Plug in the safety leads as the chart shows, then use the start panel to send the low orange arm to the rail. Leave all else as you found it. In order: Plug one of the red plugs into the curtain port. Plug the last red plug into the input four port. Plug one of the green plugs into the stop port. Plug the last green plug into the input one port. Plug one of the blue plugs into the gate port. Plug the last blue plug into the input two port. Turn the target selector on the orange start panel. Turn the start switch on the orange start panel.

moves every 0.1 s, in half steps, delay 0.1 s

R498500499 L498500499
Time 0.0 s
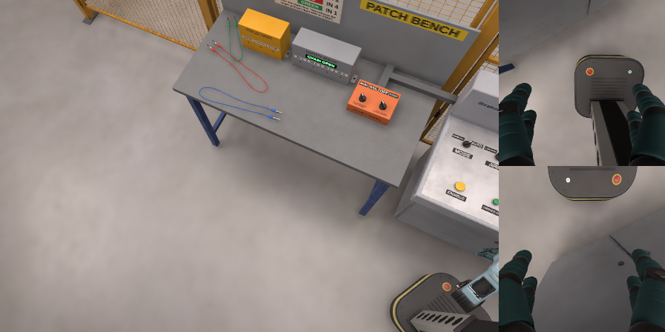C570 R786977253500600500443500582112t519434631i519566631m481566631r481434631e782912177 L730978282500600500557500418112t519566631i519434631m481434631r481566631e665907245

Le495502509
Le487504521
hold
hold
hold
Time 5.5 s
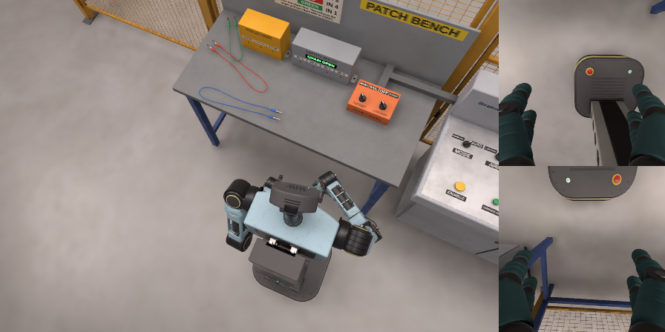C570 R541977375500600500408500540112t519434631i519566631m481566631r481434631e578912308 L478978370500600500592500460112t519566631i519434631m481434631r481566631e441907306

B501503501
B502507503
B504515506
B506522508
B508529510
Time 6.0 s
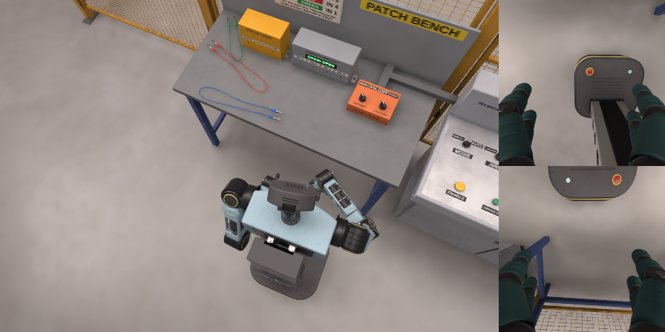C570 R536977378500600500408500538112t519434631i519566631m481566631r481434631e574912312 L474978373500600500592500462112t519566631i519434631m481434631r481566631e436907308

B510535513
B511541516
B512547518
B514552519
B515556521
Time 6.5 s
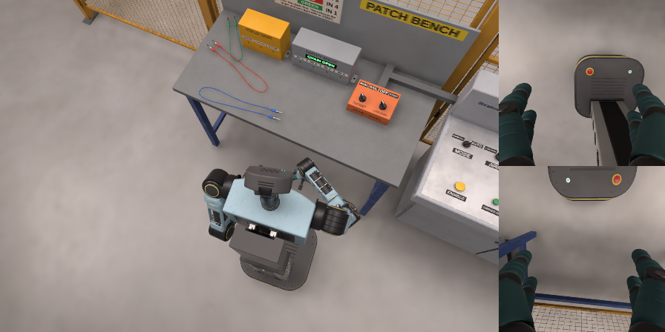C570 R514977394500600500406500533112t519434631i519566631m481566631r481434631e557912329 L451978385500600500594500467112t519566631i519434631m481434631r481566631e420907317

B516560522
B517564523
B518566525
B518568526
B518569526
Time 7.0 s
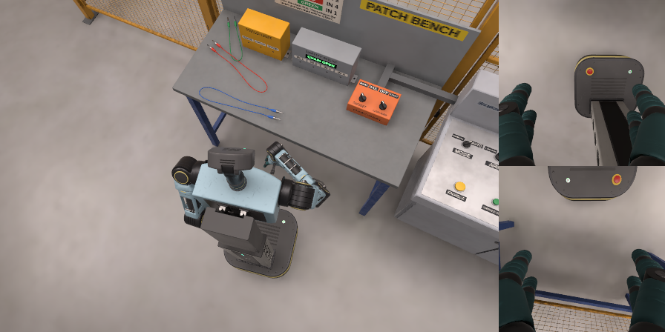C570 R477977417500600500403500525112t519434631i519566631m481566631r481434631e527912355 L416978403500600500597500476112t519566631i519434631m481434631r481566631e391907332

B518570526
B519569526
B518568525
B518566524
B517564524
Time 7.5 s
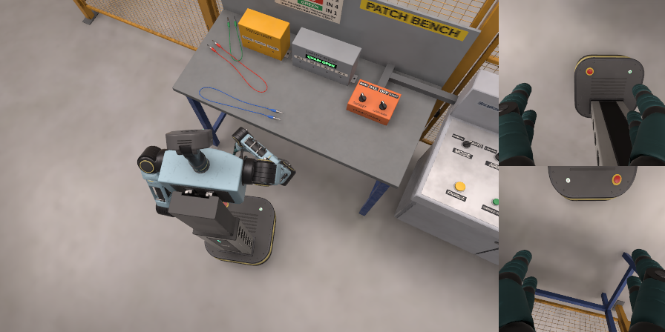C570 R434977438500600500401500515112t519434631i519566631m481566631r481434631e491912381 L375978418500600500599500485112t519566631i519434631m481434631r481566631e357907345

B516561523
B515557521
B514552519
B513547518
B511542516
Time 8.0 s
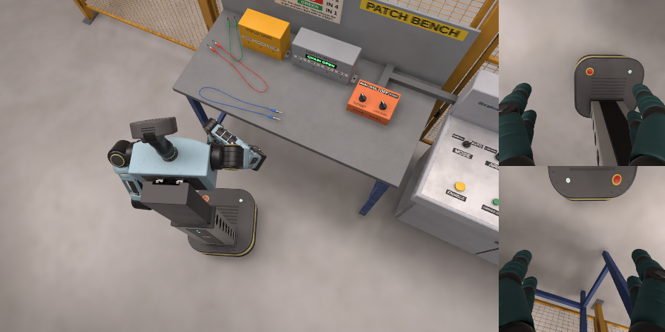C570 R398977452501600500400501507112t519434631i519566631m481566631r481434631e457912400 L340978427500600500600500493112t519566631i519434631m481434631r481566631e328907353

B510536513
B508529510
B506522508
B504516506
B503509504
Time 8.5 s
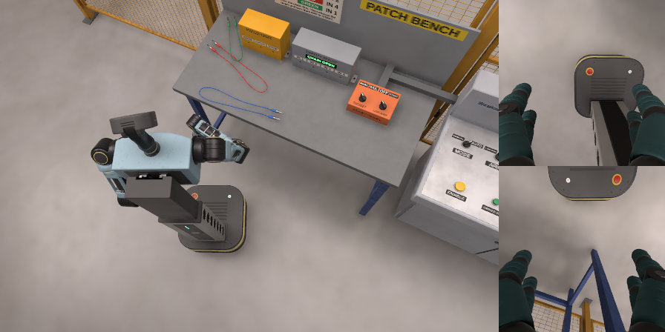C570 R378977458501600500400501503112t519434631i519566631m481566631r481434631e438912410 L321978431500600500600500497112t519566631i519434631m481434631r481566631e310907356

hold
hold
hold
hold
hold
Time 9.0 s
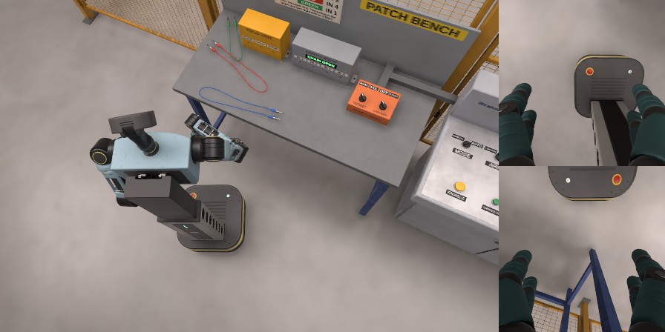C570 R377977459500600500400500502112t519434631i519566631m481566631r481434631e435912411 L320978431500600500600500498112t519566631i519434631m481434631r481566631e308907357

hold
R501490498e500490500 L501490498e500490500
R501474498e500474500 L501474498e500474500
R501458498e500458500 L501458498e500458500
R501450498e500450500 L501450498e500450500
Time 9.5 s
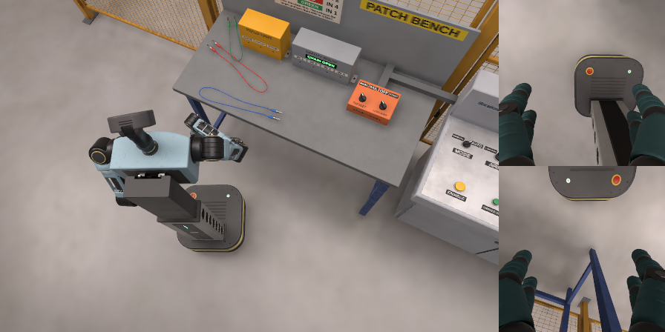C570 R376975459500600500400500502112t519434631i519566631m481566631r481434631e435910411 L320975431500600500600500498112t519566631i519434631m481434631r481566631e308906357

R501452498e500450500 L501452498e500450500
R501464498e500464500 L500464500e500464500
hold
hold
hold
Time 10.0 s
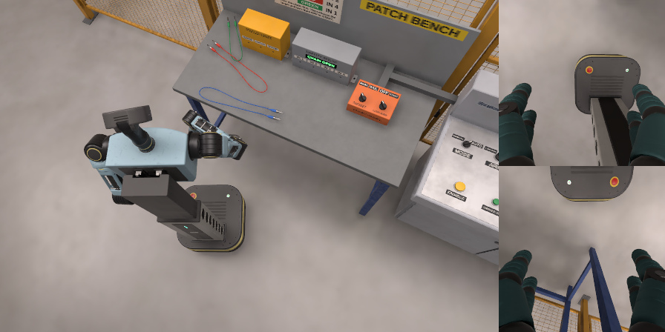C570 R376967459500600500400500502112t519434631i519566631m481566631r481434631e435901411 L320967431500600500600500498112t519566631i519434631m481434631r481566631e308897357

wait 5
L499500498
hold
hold
hold
R500488500
R500472500
R502448501
R502428501
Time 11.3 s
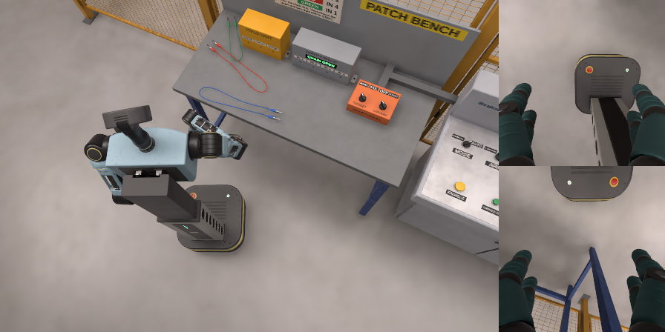C570 R377964459500600500400500502112t519434631i519566631m481566631r481434631e436901411 L320967431500600500600500498112t519566631i519434631m481434631r481566631e308897357

R502404501
R502388501
R504378501
R506374502498504499500
R505372504498512499500e501478546
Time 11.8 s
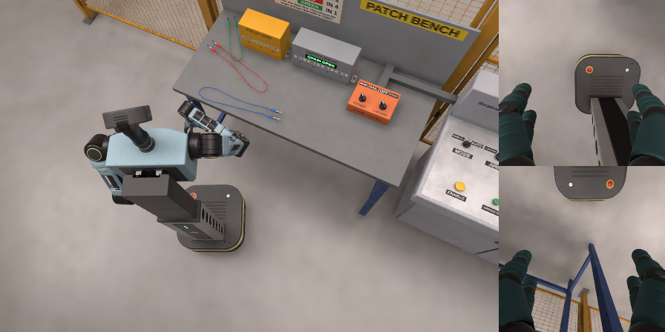C570 R377941459500600500400500502112t519434631i519566631m481566631r481434631e438900414 L320967431500600500600500498112t519566631i519434631m481434631r481566631e308897357

R505372504498522499500e514458571
R507372504500534500500e535428597
R509374505498544499500e543408605
R510386503498546499500e538402593
R508402502496544499500e528412573
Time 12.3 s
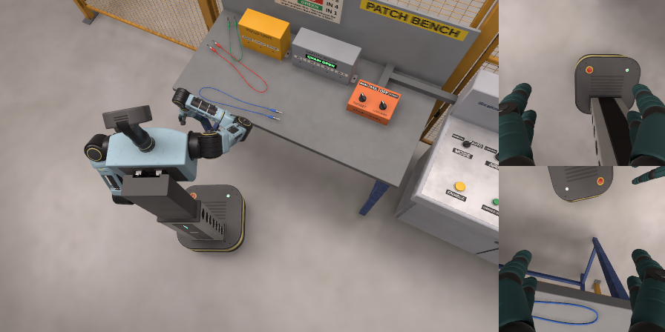C570 R379913461500600501403499525112t519434631i519566631m481566631r481434631e443889430 L320968431500600500600500498112t519566631i519434631m481434631r481566631e308897357

R506426502498534499500e518432550
R504448499498524499500e511452533
R502470499498514499500e507474517
hold
hold
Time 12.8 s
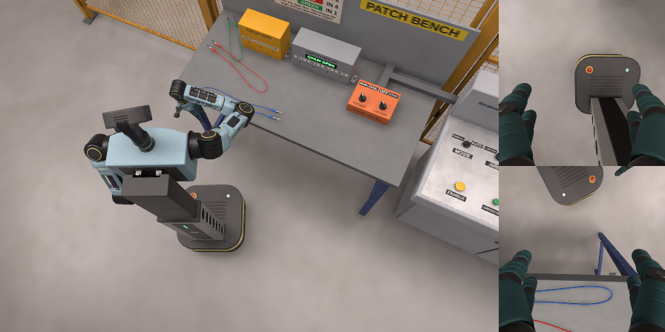C570 R380900461500600500410500544112t519434631i519566631m481566631r481434631e447875440 L320967431500600500600500498112t519566631i519434631m481434631r481566631e308897357

hold
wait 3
R497498497
hold
hold
hold
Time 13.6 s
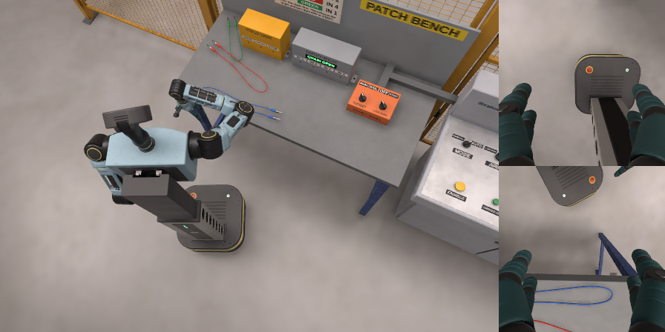C570 R380900461501600500410501545112t519434631i519566631m481566631r481434631e447875441 L320967431500600500600500498112t519566631i519434631m481434631r481566631e308897357

hold
L499500498500502500500
L493502496498508499500
L483504495498518499500
L469508491497528497500e475502501
L459510490495538494500e466502500
L447510488494550494500e456502501
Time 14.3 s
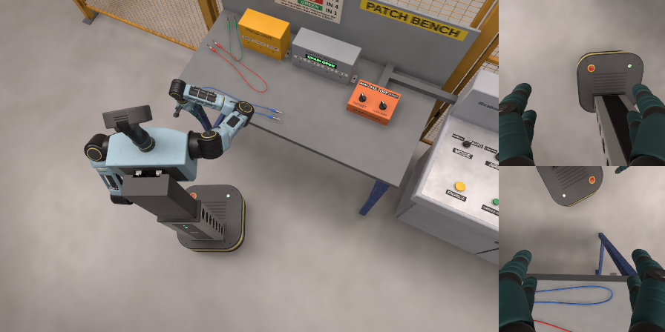C570 R380900461501600500410501545112t519434631i519566631m481566631r481434631e447875441 L317968430500600499599499489112t519566631i519434631m481434631r481566631e305897357

L436508489494560492500e444502504
L425504492495568490500e433500507
L418498496497576489500e424496508
L408490501500584487500e417492512
L401480508503592484500e411486517
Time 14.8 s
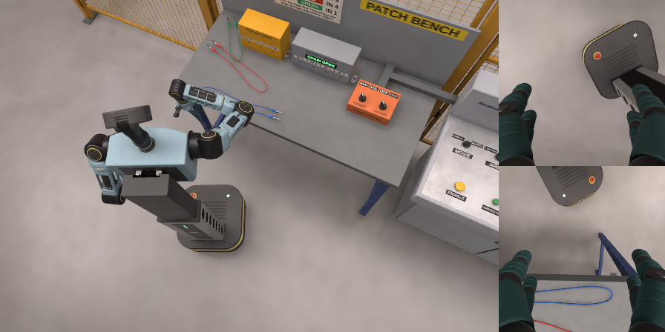C570 R380900461500600500410501545112t519434631i519566631m481566631r481434631e447875441 L303970428505600493583492445112t519566631i519434631m481434631r481566631e293897358

L397468517505600483500e408480522
L396454527508606480500e404474527
L397438536515612479500e403468531
L402422546519618479500e402460535
L410406554525622478500e404454540
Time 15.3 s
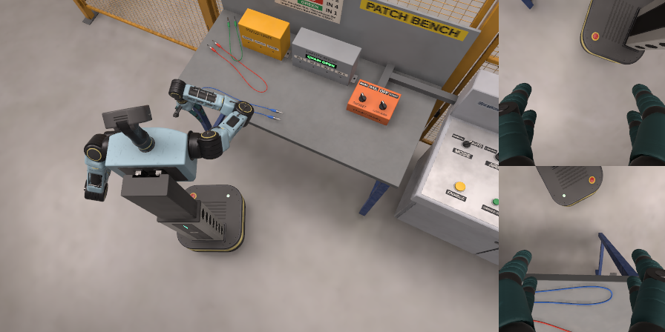C570 R380900461501600500410501545112t519434631i519566631m481566631r481434631e447875441 L280962433513599492520489403112t519566631i519434631m481434631r481566631e272892362

L420392563530626478500
L433378567536628478500
L447364572542630479500e418432550
L463354572546632480500e424428552
L481346569549634484500e431424554
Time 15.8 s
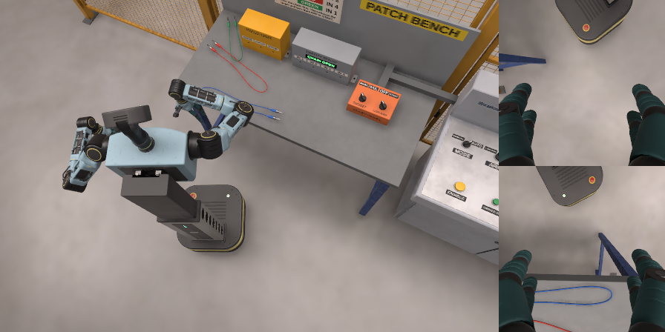C570 R379900461501600500410501545112t519434631i519566631m481566631r481434631e447875441 L263938447524597498432515429112t519566631i519434631m481434631r481566631e252880371

L499342565551632484500e439422555
L514340558553630485500e448422553
L527344550554626487500e457422552
L536350540554620487500e466424550
L543358530552612489500e473428546
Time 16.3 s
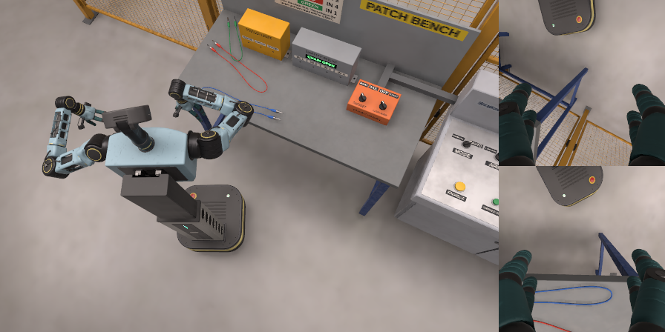C570 R379900461501600500410501545112t519434631i519566631m481566631r481434631e447875441 L263903461537593505410534528112t519566631i519434631m481434631r481566631e239863383

L548368521550604488500e480432540
L550382513545596489500e484436537
L550396507541586489500e489446534
L546412501536574492500e493454529
L540428498530560492500
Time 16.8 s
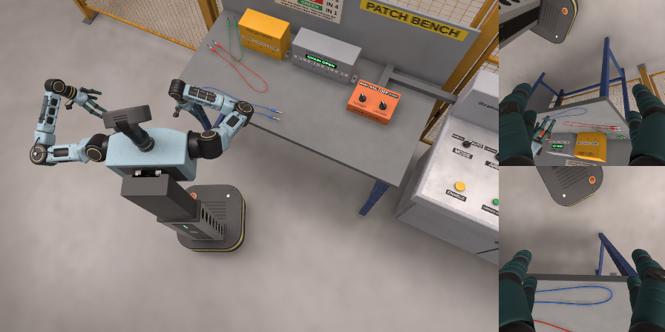C570 R379900461501600500410501545112t519434631i519566631m481566631r481434631e447875441 L273875467548588504463516591112t519566631i519434631m481434631r481566631e234848392

L533446495523546494500
L525462495516532495500
L514476496509520497500
L507488496
hold
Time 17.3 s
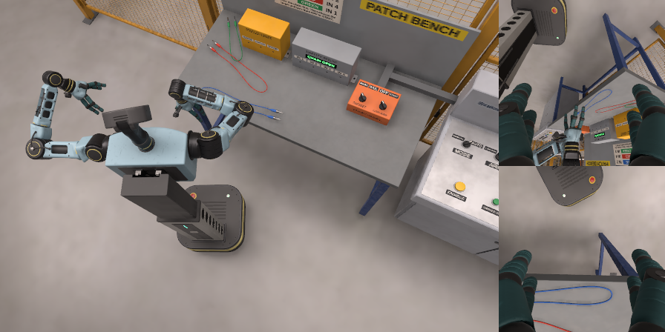C570 R379900461501600500410501545112t519434631i519566631m481566631r481434631e447875441 L280863466552585501497500600112t519566631i519434631m481434631r481566631e234843396

R502500499
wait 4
L503498497
L504498495
hold
hold
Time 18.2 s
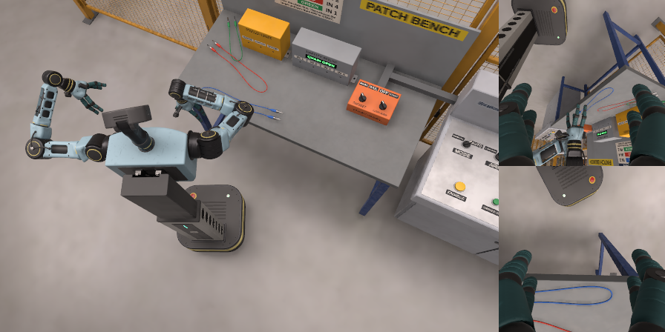C570 R379900461501600500410501545112t519434631i519566631m481566631r481434631e447875441 L280863466552585501498500600112t519566631i519434631m481434631r481566631e234843396

hold
B501500500
B506499499
B515497499
B525495498
R505502506499500502500 B534493497
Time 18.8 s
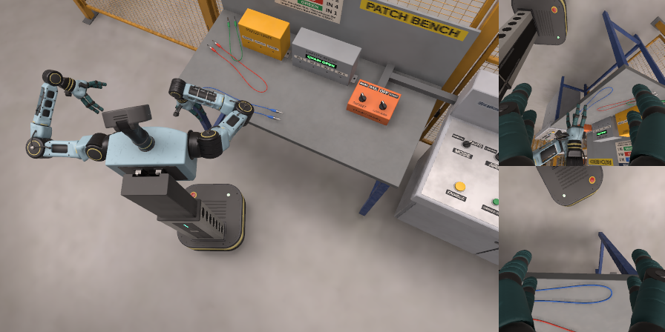C570 R380900463501600500411501545112t519434631i519566631m481566631r481434631e448875444 L280863468552585501498500600112t519566631i519434631m481434631r481566631e235842399

B542491496
B548490496
B552489495
B554488495
B555488495
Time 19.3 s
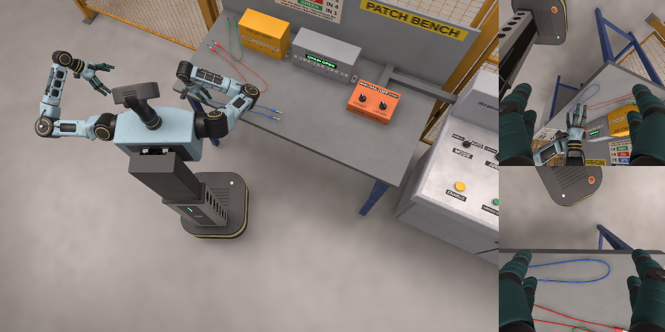C570 R387900487500600500411500546112t519434631i519566631m481566631r481434631e454875465 L288863493552585500500500600112t519566631i519434631m481434631r481566631e240842424

B554489495
B552489495
B548490496
B541491496
B534493497
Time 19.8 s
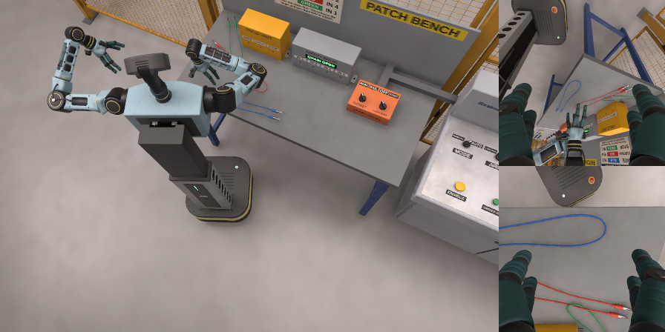C570 R396900515500600500412500548112t519434631i519566631m481566631r481434631e463875492 L297863523552585499501500600112t519566631i519434631m481434631r481566631e248843454

B525495498
B516497499
hold
hold
hold
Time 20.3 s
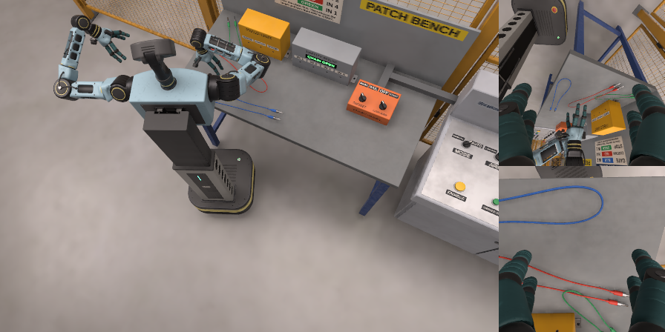C570 R400900527500600500412500548112t519434631i519566631m481566631r481434631e466875503 L300863536552585499502500600112t519566631i519434631m481434631r481566631e251843467

R502502507500492500500t500512500i500488500m500488500r500512500 B500500500
R504508522500484500500e508480509
R505516539500470500500t500509500i500491500m500491500r500509500e516462517
R507520552500456500500t500508501i500486502m500486502r500514502e518446522
R508524563502444501500t500501500i500498500m500498500r500502500e515438526
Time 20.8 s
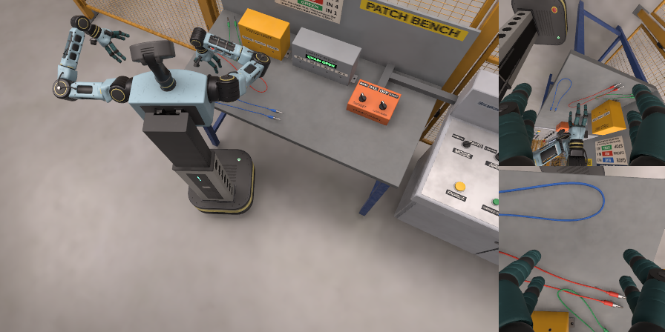C570 R400901529500600500408500540093t519445631i519555632m481555632r481445632e467872504 L300863535552585499502500600112t519566631i519434631m481434631r481566631e251842467

R507526573502436501500t500511501i500484501m500484501r500516501e505448525
R507528580502430501500t500498499i500504499m500503499r500497499
R508530584502428501500t500509500i500487500m500487500r500513500
R508530584501428502500t500494499i500508498m500508498r500492498
R508532584501428502500
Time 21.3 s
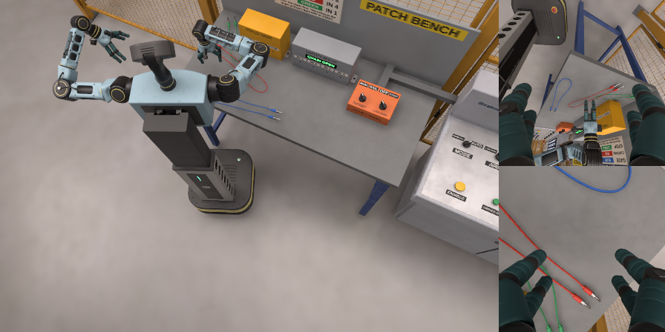C570 R401908546501600499400501493078t519452632i519546633m481546633r481454633e467862510 L300863535552585499502500600112t519566631i519434631m481434631r481566631e251843467

R508532584504428501500
R510532585504432501500
R511534587504440501500m500502500r500498500
R515538588504452501500
R520542586504468499500
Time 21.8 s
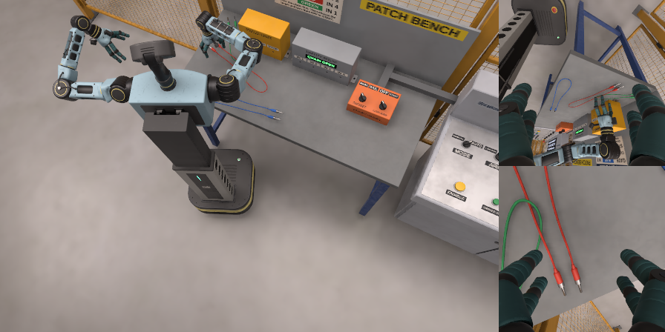C570 R402915565500600499417499444089t519447631i519552631m481552631r481448631e460860514 L300863535552585499502500600112t519566631i519434631m481434631r481566631e251843467

R522540578504482499500
R519532560502492499500
R515524540
R508514521
hold
